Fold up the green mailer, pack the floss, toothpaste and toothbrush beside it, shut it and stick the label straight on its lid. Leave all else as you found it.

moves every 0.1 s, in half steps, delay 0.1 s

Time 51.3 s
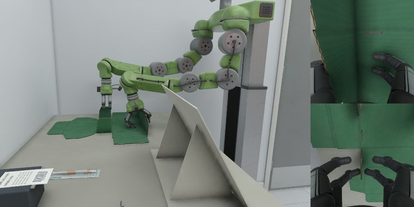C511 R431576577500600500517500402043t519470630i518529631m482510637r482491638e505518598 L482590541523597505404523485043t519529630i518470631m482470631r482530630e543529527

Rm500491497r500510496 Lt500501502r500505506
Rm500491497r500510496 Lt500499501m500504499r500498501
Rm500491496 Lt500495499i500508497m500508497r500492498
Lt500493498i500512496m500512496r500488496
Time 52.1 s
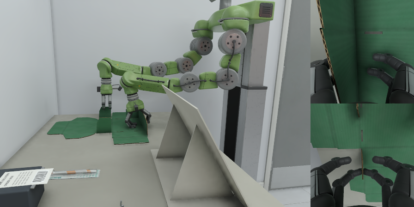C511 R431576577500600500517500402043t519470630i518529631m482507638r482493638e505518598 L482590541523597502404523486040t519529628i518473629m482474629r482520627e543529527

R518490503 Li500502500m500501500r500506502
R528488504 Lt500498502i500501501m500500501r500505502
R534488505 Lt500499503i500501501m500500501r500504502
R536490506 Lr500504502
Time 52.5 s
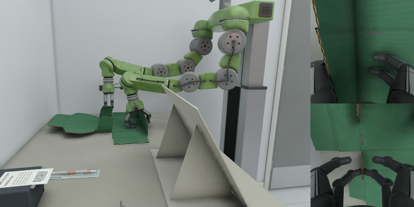C511 R435574578500600500517500402043t519470630i518529631m482508638r482493638e508521599 L482591541523597502404523485041t519528628i518471630m482472630r482524628e543529527

R536494506 Li500501500
R536498506 Lt500500503m500500501r500505502
R536502506 Lm500499500
R536506506 Li500501500
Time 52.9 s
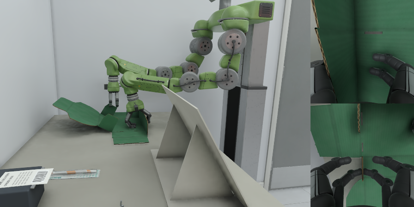C511 R443572579500600500517500402043t519470630i518529631m482508638r482493638e515526600 L482590541523597502404523485042t519529628i518470630m482471631r482525629e543529527

R536510506
R534512505
R534516505
R532520503
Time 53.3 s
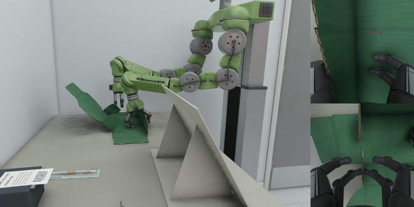C511 R449574580499600500517500402043t519470630i518529631m482508638r482493638e520529602 L482590541523597502404523485042t519529628i518470631m482470630r482525629e543529527

R530524503
R528528504
R528530504 Lm500501500
R524534504
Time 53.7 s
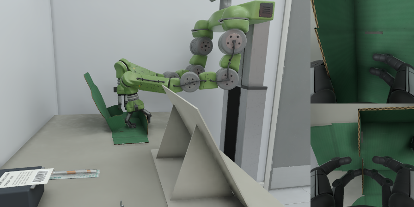C511 R455578582499600500517500402043t519470630i518529631m482507638r482493637e527534603 L482590541523597502404523485042t519529628i518470631m482470630r482525629e543529527

R520536503 Lt500499502
R514532502 Lm500501500
R510528502 Li500502499m500502499r500502501
R504520499 Lt500498502i500503499
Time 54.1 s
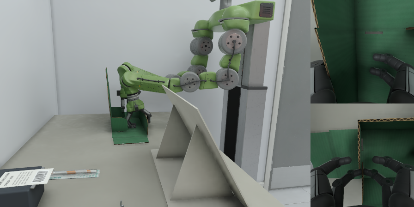C511 R459582582499600500517500402043t519470630i518529631m482507637r482494637e530538604 L482590541523597502404523485043t519529628i518471630m482471630r482525629e543529527

hold
Lm500502500
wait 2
Rt500498507i500495503
Rt500510505 Li500502500m500501500
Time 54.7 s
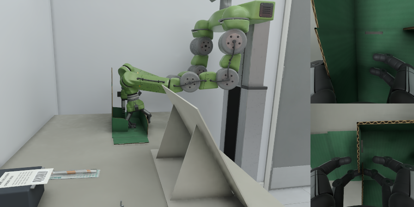C511 R459583582500600500517500402044t519469632i518529631m482507637r482494637e530538604 L482590541523597502404523485042t519529628i518471630m482472630r482525629e543529527

Rt500507507i500495503
Rt500510504i500494503
Rt500512503i500494503
Rt500514501i500494503 Lt500499502i500501500
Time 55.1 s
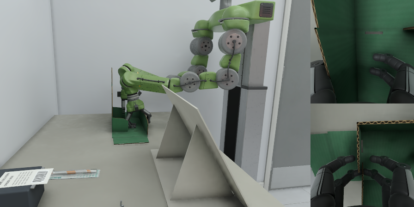C511 R459583582500600500517500402025t519481639i518522636m482507637r482494637e530538604 L482590541523597502404523485042t519529628i518471630m482472630r482525629e543529527

Rt500515499i500494502
Rt500515497i500494502
Rt500511498i500493501
hold
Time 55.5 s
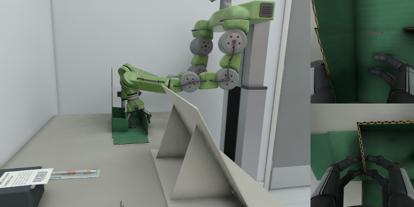C511 R459583582500600500517500402001t519499638i518516639m482507637r482494637e530538604 L482590541523597502404523485042t519529628i518471631m482472630r482525629e543529527

hold
R498514500t499503500i500490497
R498520500t499505499
R498526500t499507497
R498532500t500507497 Lt500497502i500502500
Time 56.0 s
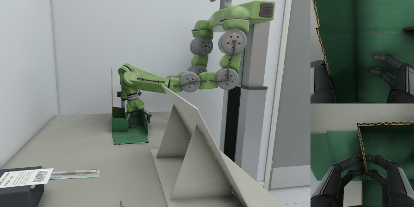C511 R459584582499600500517500402000t518500639i518514639m482507637r482494637e530539604 L482590541523597502404523485042t519529628i518471631m482472630r482525629e543529527

R500536500 Lt500498502
R502538500t501506499
R504542503
R504544503
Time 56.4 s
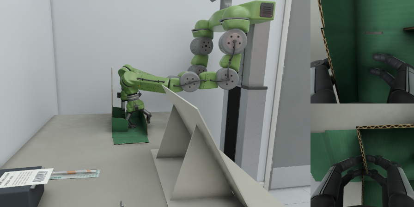C511 R459586582499600500517500402000t518500640i518514639m482507636r482494636e531540604 L482590541523597502404523485041t519529628i518472631m482472630r482525629e543529527

R506542501
R508544501 Lr500502502
R508540501
R510542504
